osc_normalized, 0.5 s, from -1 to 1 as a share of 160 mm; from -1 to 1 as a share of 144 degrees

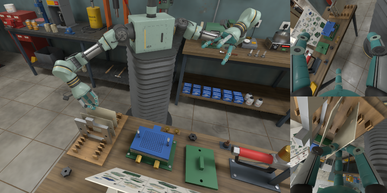R 405 -462 174, 27 38 -88, -81 59 1, 0, tips 0 -9 147, 6 4 146, -6 4 146. L 434 218 403, 14 -78 -61, -98 -18 0, 142, tips 0 82 147, 71 -41 147, -71 -41 147. Base. Camera 1038 -381 747, -72 24 -66, 32 95 0

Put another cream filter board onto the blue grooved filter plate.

[0.099, 0.103, 0.628, -0.032, -0.074, -0.015, 1.00, 0.000, 0.000, 0.000, 0.000, 0.000, 0.000, 0.000, 0.000, 0.000, 0.000, 0.000, 0.000, 0.000, 0.000, 0.000, -1.00, 0.000, 0.000, 0.000, 0.000, 0.000, 0.000, 0.000, 0.000, 0.000, 0.000, 0.000, 0.000]
